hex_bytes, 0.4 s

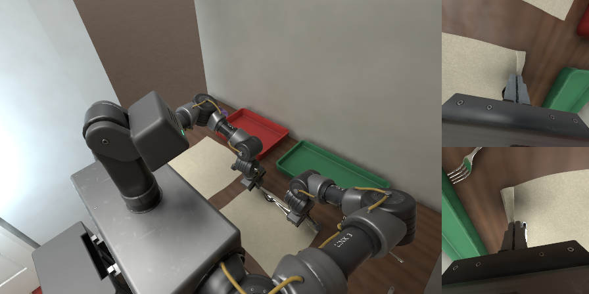R 247 883 488, 23 95 22, -69 32 -65, 2. L 90 882 659, 24 95 22, 69 -32 65, 2. Base. Camera 1755, -6 68 73, 100 9 0

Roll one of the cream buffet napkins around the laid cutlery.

8008157F581F7FC802FFF7FE7E87F57D87FD801FFF800800800
